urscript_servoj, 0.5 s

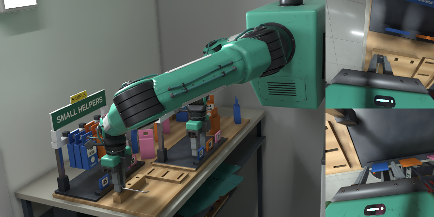R joints 72 16 -106 112 65 -78 102, 390 19 72, 0 0 -100, 0 -100 0, 66. L joints 74 62 -103 104 75 -65 -134, 518 369 64, 1 -1 -100, 1 -100 1, 17. Torso joints 790. Base. Camera -272 1444 724, 47 -83 -29, -88 -47 -8
servoj([1.2627, 0.2731, -1.8534, 1.9619, 1.1403, -1.3593, 1.7771]) # right
rq_move(101) # right
servoj([1.2953, 1.0894, -1.7984, 1.8167, 1.3082, -1.1397, -2.3321]) # left
rq_move(215) # left
set_torso([0.790])
set_base([0.000, 0.000, 0.0000])

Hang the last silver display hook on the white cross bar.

servoj([1.3716, 0.3171, -1.7038, 2.0433, 1.3062, -1.4840, 2.0182]) # right
rq_move(185) # right
servoj([1.3535, 1.1018, -1.7655, 1.8884, 1.3412, -1.2260, -2.2954]) # left
rq_move(227) # left
set_base([0.000, 0.000, -0.0001])
